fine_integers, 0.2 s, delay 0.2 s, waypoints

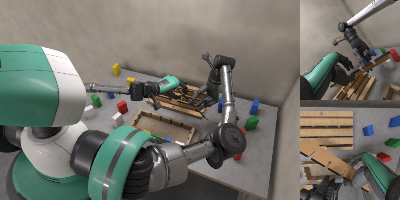R 485 -243 153, -65 54 -54, 41 -35 -84, 45, tips 15 16 124, 24 76 126, 6 76 125, -10 43 56, -22 42 51. L 485 -182 195, 40 -34 -85, -70 47 -53, 16, tips 15 -32 124, 23 -62 125, 6 -62 125, -10 -40 66, -21 -39 60. Base. Camera -146 -391 882, 59 34 -73, 42 -90 -8
48496,-24293,15338,-19825,-9188,5140,4523,1526,1579,12431,2401,7602,12550,617,7602,12503,-1006,4318,5560,-2184,4176,5080,48471,-18187,19493,-13110,25130,-7515,1561,1506,-3178,12406,2329,-6232,12495,597,-6246,12489,-982,-4018,6607,-2127,-3916,5957,0,0,0

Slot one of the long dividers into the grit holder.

48502,-24296,15350,-19821,-9193,5131,3088,1578,3020,12152,2305,6945,12448,596,6838,12327,-1019,4348,5543,-2143,4175,5077,49374,-18907,17954,-13172,25113,-7429,1206,1519,-3493,12325,2331,-6049,12409,598,-6059,12459,-991,-3950,6602,-2113,-3913,5932,14,-16,0
